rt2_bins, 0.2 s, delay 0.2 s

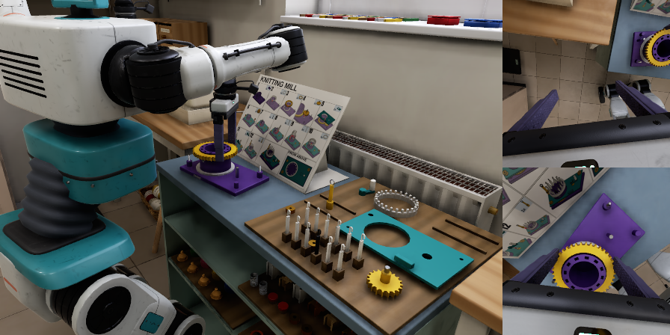R 464 -24 803, 0 0 -100, -91 -41 0, 118. L 399 324 1007, 0 0 -100, 0 -100 0, 128. Base. Camera -358 -750 1236, 73 55 -41, 61 -79 1

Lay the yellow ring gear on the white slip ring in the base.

0 128 128 128 128 128 128 31 128 128 128 128 128 128 0 128 128 128
